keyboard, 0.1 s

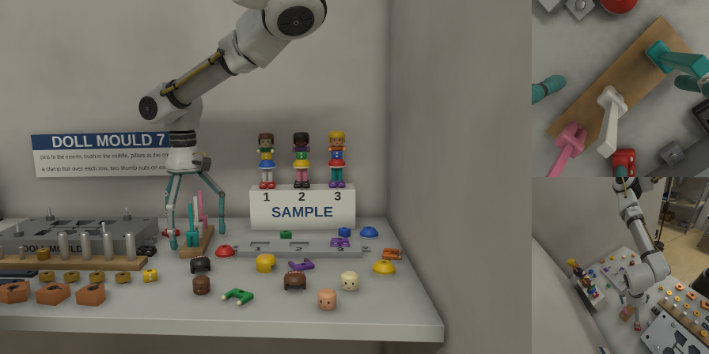R -186 321 970, 0 100 0, -97 0 -24, 135, tips 0 -74 200, 64 37 200, -64 38 200. Base. Camera 344, -1 20 98, 100 3 0

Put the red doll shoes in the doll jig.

> w4
